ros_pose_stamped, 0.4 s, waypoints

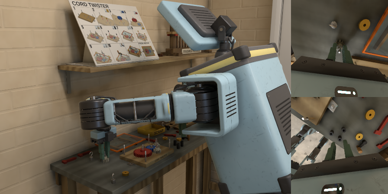R 361 -144 66, 0 0 -100, 79 -61 0, 25. L 536 212 27, 0 0 -100, 0 -100 0, 19. Base. Camera -363 1039 540, 61 -76 -21, -78 -63 -1
right_pose: {position: {x: 0.3609, y: -0.1438, z: 0.0664}, orientation: {x: -0.898, y: -0.439, z: -0.002, w: 0.001}}
right_gripper: {position: 0.0248}
left_pose: {position: {x: 0.5364, y: 0.2120, z: 0.0269}, orientation: {x: -1.000, y: 0.001, z: 0.000, w: 0.001}}
left_gripper: {position: 0.0192}
base: {forward: 0.0000, left: 0.0000, turn_left: 0.000}

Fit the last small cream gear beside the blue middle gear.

right_pose: {position: {x: 0.3619, y: -0.1439, z: 0.0660}, orientation: {x: -0.897, y: -0.442, z: 0.000, w: -0.001}}
left_pose: {position: {x: 0.5336, y: 0.2035, z: 0.0767}, orientation: {x: -1.000, y: -0.013, z: 0.000, w: 0.001}}
left_gripper: {position: 0.0002}
base: {forward: 0.0000, left: 0.0001, turn_left: 0.000}
